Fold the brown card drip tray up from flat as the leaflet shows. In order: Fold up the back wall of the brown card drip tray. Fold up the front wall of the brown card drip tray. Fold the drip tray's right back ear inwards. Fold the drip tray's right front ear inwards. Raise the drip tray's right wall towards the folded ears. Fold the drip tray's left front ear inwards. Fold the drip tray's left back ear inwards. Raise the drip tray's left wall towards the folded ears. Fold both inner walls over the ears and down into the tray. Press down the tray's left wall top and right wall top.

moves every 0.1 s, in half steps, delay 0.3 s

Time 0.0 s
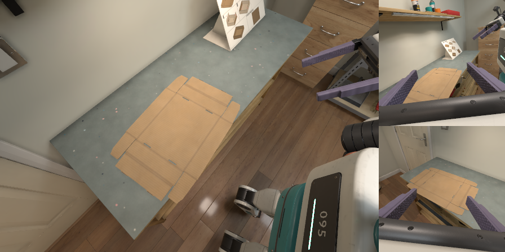C563 R585594332413550501509514599128e681624318 L508595229509509599600501491128e528654137

hold
R500494500 L500494500
R500482500e500482500 L500480500e500482500
R500466500e500464497 L500464500e501464501
R500454500e500454500 L500456500e500454500
R500452500e501452504 L500452500e496454498
R500454500e500456503 L500454500e496456498
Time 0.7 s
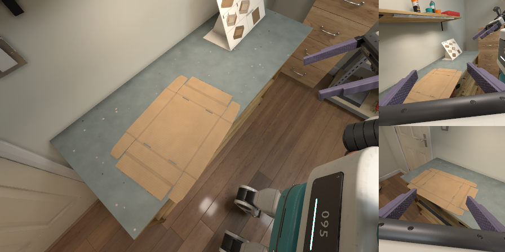C563 R585591332413550501509514599128e681622319 L508591229509509599600501491128e528653136

R500464500e500464497 L500466500e504464502
R500480500e499480493 L500482500e511478503
L500494500
hold
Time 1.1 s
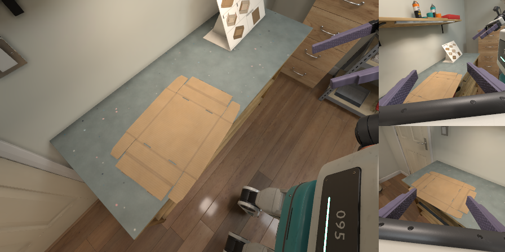C563 R585580332413550501509514599128e681612319 L508581229509509599600501491128e527642136

hold
hold
hold
B504500494
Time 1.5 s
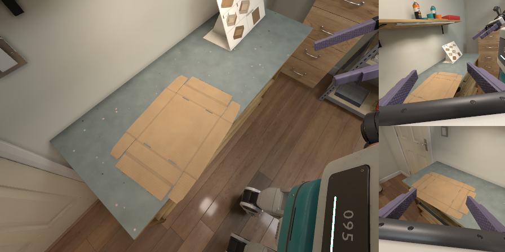C563 R585579332413550501509514599128e681609318 L508580229509509599600501491128e528640137

B513500481
B525499463
R497502503 L496502504 B534498449
B540498441
R502500501 B540498440
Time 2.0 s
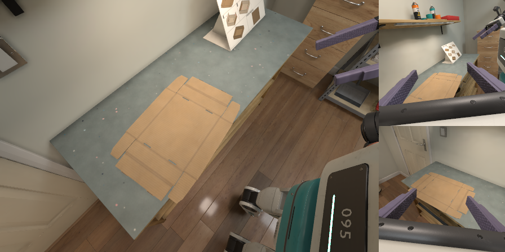C563 R586579333413550503511514598128e681609317 L506579231511509599599502489128e524640139

B536498445
B528499458
B516500475
hold
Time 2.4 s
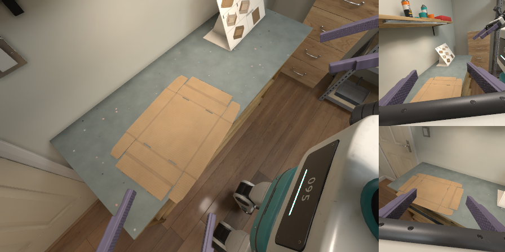C563 R589579342415550518528514595128e680609310 L493580256528509596596501472128e495640162

R500498496 L503498495
hold
hold
R499502502
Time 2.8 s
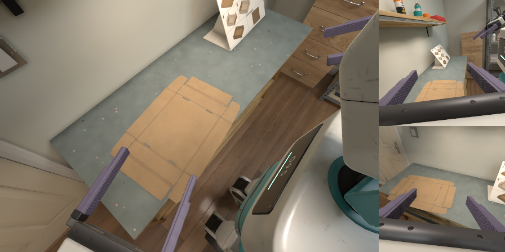C563 R591579347417550525536514592128e680609306 L488580269537509593593501463128e482639175

hold
hold
hold
R462508521504488493460 L500522528493502503466
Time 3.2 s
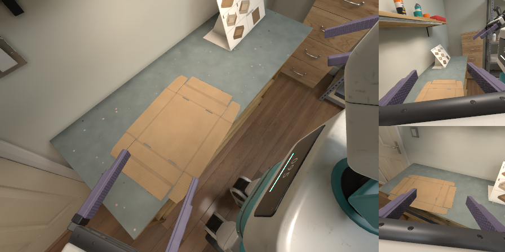C563 R591579346417550525536514592128e680609307 L489580268536509593593501464128e483640174

R424518541507476488460 L499542556486504508460
R409528543508472486460 L499550567483504509460
R408530533509474489460 L506550564483502509460
R408534522508476491461 L515550560483502509461
R407542514508478491500e468460581 L521550559483502509500
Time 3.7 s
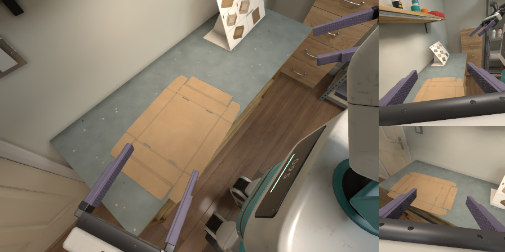C563 R583581351417553519528510596127e680604315 L489584274537514592593502462127e480637174

R408548505508478491500 L526550558483502509500
R410552498509476489500 L533548555483504509500e471490548
R413554490509476489500 L536548552483504509500e477496558
R415558486508476491500 L537550550483502509500
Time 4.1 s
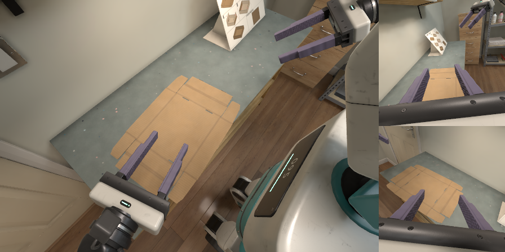C563 R563589356420560506509503600080e675593333 L492595288538528588591503460066e472632179

R417562487509476489500 L538552549482504510500
R417562490510474487500 L539554547480504509500
R417562499510472487500 L535556547480504509500
R419562507510470487500 L529556548480504509500
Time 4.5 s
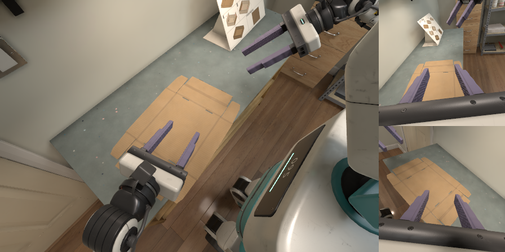C563 R544601354425566495490497599066e663585350 L499606300538542583590503457066e467630190

R421562515510470487500 L525556548480504509500
R422562521510472487500 L521558547480504509500
R423564526510472487500e399502533 L519560546481504512500
R426566530509472489500 L517562545482504510500
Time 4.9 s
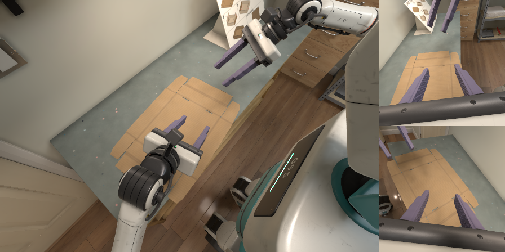C563 R525615354435574485468492595066e643582366 L507619311537556574588503453066e465629206

R429568532509474489500 L515564544480504509500
R434570533510474487500 L515564542482504510500
R436572534512474488500 L514566539483504509500
R437574535511476490500 L512568538483502509500
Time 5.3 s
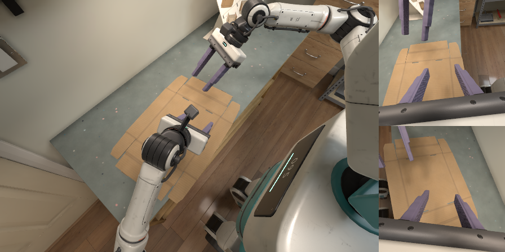C563 R509629359447581476447490584066e619583374 L511632321534569563587503450066e466628221

R440574538509476489500 L512568538483502509500
R443574540509476489500 L511566537485504510500
R448568536508480491500 L508562530486504508500
R454560533508482491500 L508554526487502506500
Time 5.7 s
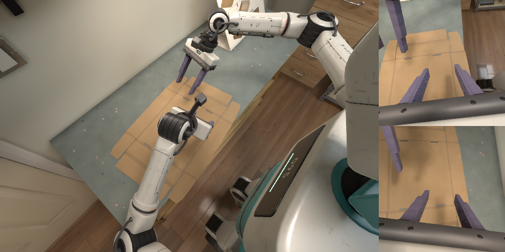C563 R494645366460587473431490571066e596588374 L515647330531580551585501447066e470628233

R466548526509486493500 L507542520490500505500e523504528
R482526515 L503522511
R494506506503498499500
hold
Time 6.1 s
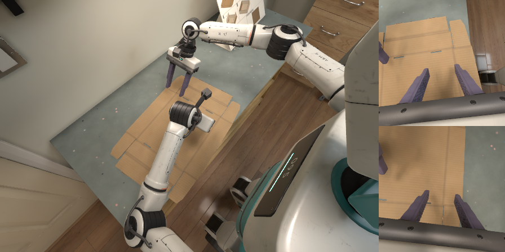C563 R483660374472592471419494558066e572593366 L517661337527587541583500445066e475627243

hold
R500518504 L498518503
R499536506 L497536505500502500500
R498538503 L498538503
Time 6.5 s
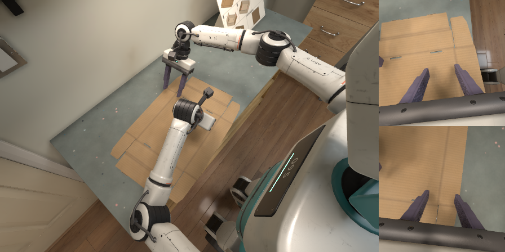C563 R481663375474593472417493555066e566594362 L517664339526588539583500445066e477627245

R500528500500502500500 L501528498
R510516487500504500500 L508514484500502500500
R521512473500506500500 L514514464500506500500
R532514459498508499500 L522516448497508501500
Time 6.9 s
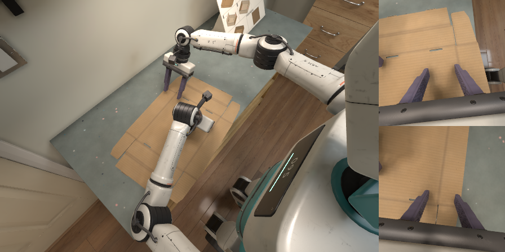C563 R481669376474593472417493555066e564597361 L517670340526588539583500444066e477629244

R540514449498508499500 L526516437496508502500
R544514447498508499500 L526516437496510502500
R541514448497508498500e555492521 L524516440497510501500
R538514453498508496500e542490516 L522514443497510501500
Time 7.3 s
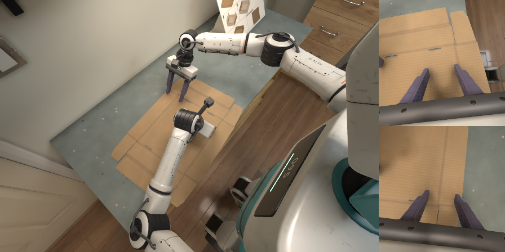C563 R484669372473593474419493559065e573597366 L519670334528588539581500442065e476631239

R529510459498506496500 L517514452496508502500
R501490479492504490500 L510514471
R469470498486500485500 L503514488
R446470496484500484500 L499514495
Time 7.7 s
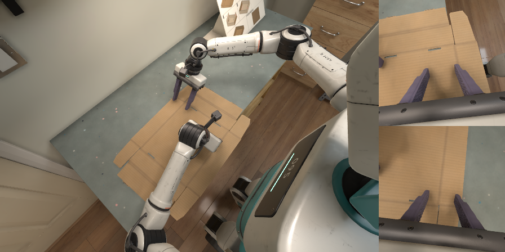C563 R492670362472593475423494564065e585595371 L525670322531587538577500437065e474634231

R444488488485500482500 L498514496
R456508488489500487500
R474524493494500494500 L497514498
R490524501498502496500
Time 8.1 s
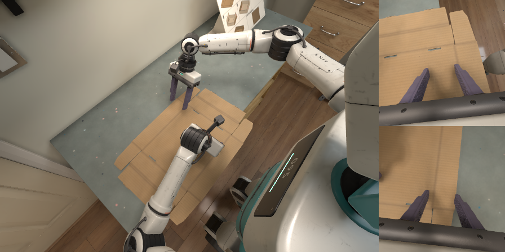C563 R487665359480593468424507565066e573594367 L526670319531588537576500436065e473634230

hold
R499504502
hold
hold
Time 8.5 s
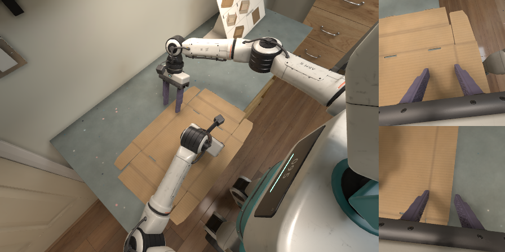C563 R481669357487591462425516564066e559596358 L526670319531588537576500436065e473634230

hold
hold
R498500503
hold
hold
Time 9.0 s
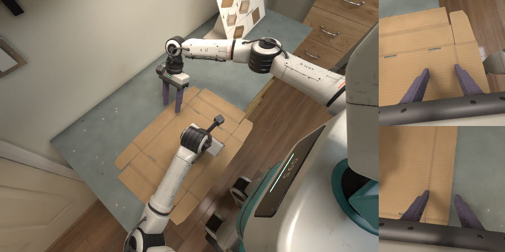C563 R481669357487592462425516565066e559596358 L526670319531588537576500436065e473634230

hold
R502502497500496500500 L496514502502500508500
R506502490 L495514504505498510500
R514502485500498500500 L493514508505498508500
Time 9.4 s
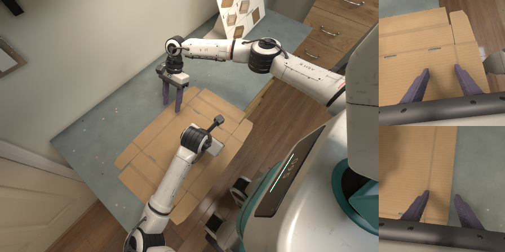C563 R481669357487592462425516565066e559596357 L526670319531588537576500435065e473634230

R518502485501498503500 L489516510
R515508490509498512500 L489520510496498500500
R514514488516498519500 L489522510491498495500
R515508486518498520500 L488522509493498496500
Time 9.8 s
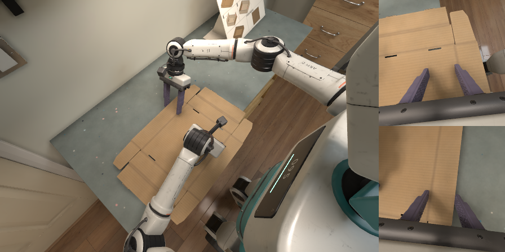C563 R482669355487592463424515563067e562596359 L526670319528588539577505436066e473634230

R513496487515498521500 L492522505
R514494485512498519500 L492522505
R515494483511498513500
R516488484498498499500
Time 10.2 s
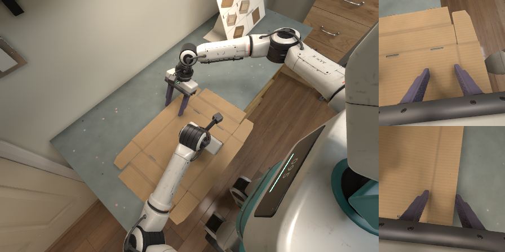C563 R483669355471593476424493564067e575595367 L525670320531588536576499436064e473633231

R518482483484498481500
R522478478475498471500
R527474474475496468500
R531476472476496469500 L493522503
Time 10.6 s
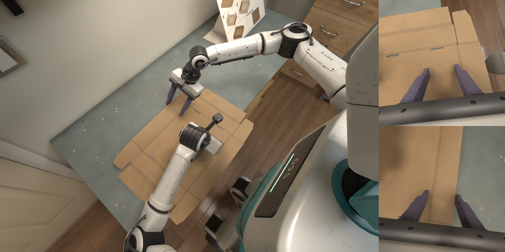C563 R485666354464591481425484564068e583593371 L525670320531588536577500436064e473634231

R533482468479498473500 L496522502
R537492466481498477500
R538500467485498482500
R534510471488498486500
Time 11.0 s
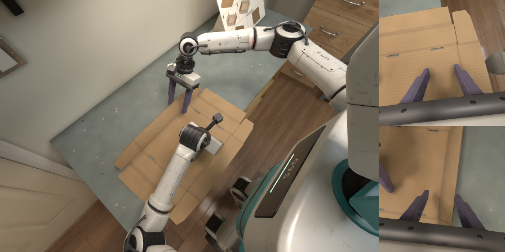C563 R489659350482593467424508564067e576591368 L525670320531588537577500436064e473634231

R529516475488498486500
R528522477488500486500
R527528479490500489500
R526532480492498490500
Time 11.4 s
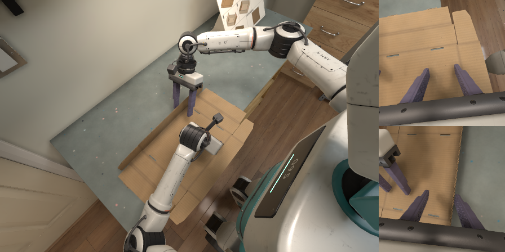C563 R495658345491591459425521562066e575591368 L525670320531588537577500436064e473634231

R521532485493498491500
R516530489
R516534489
hold
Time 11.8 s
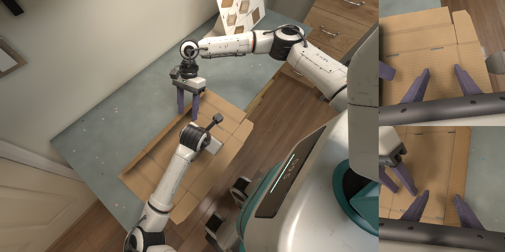C563 R499661341496589454426528561066e576593368 L525670320531588537577500436064e473634231

R513530489
R512530491
hold
hold
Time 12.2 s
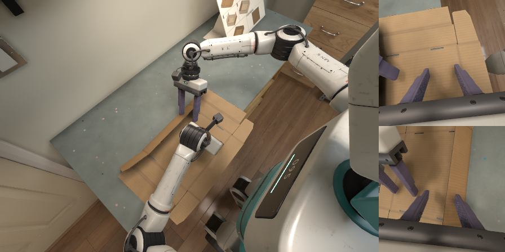C563 R500662340495589455426527561066e578594369 L525670320531588537577500436064e473634231

hold
hold
hold
hold
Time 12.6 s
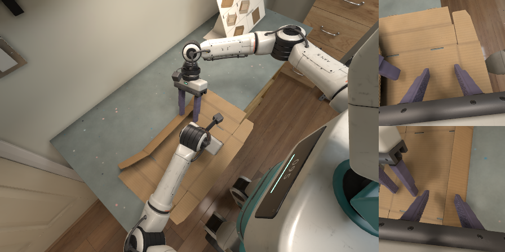C563 R500662340495589455426527561066e578594369 L525670320531588537577500436064e473634231

hold
hold
hold
hold
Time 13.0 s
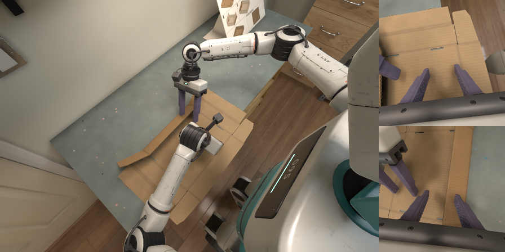C563 R500663340495589455426527561066e578594369 L525670320531588537577500436064e473634231

hold
hold
R509530493
R509536493
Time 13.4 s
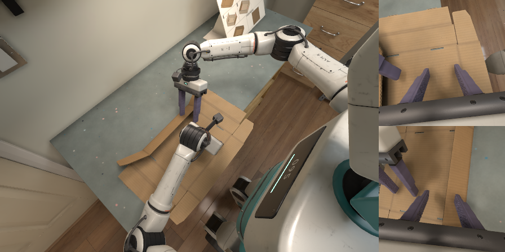C563 R500663340495589455426527561066e578594369 L525670320531588537577500436064e473634231

R509536493
hold
hold
R508530495
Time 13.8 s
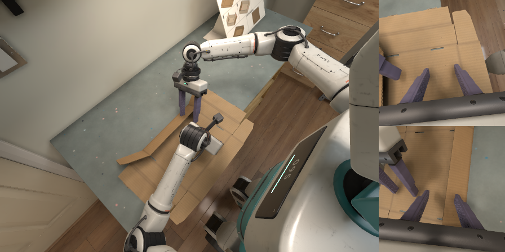C563 R500663340495589455426527561065e578594369 L525670320531588537577500436064e473634231

R502508501497500493500e490496497
R496486507499500495500e490484497
R484472519500500500500
R472470527502500504500 L497516501
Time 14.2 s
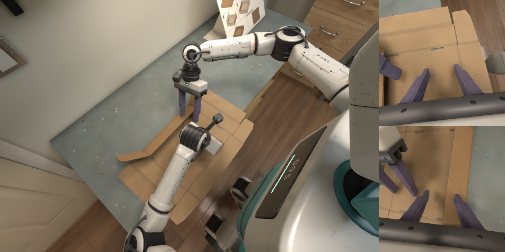C563 R501663340495589455426527561066e578594369 L525670320531588537577500436064e473634231

R461482535508500507500 L502492497499498502500e502504504
R457496537510500511500 L512466488501498503500
R465516528516500519500 L532462475507500509500
R478534517521502527500 L547480461511500513500
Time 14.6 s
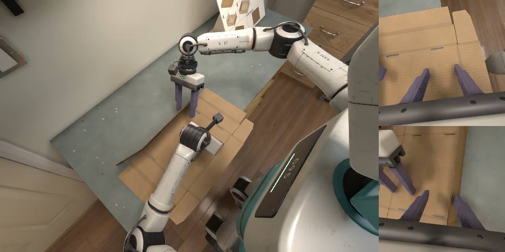C563 R496657344493590457425524562066e575591368 L525670320530588536577500436065e473633231

R488548512520500526500 L556496454511500513500
R490552508516500519500 L556504454511500513500
R495552504510500511500 L551512458511502513500
R497542501502500504500 L543520463508502510500
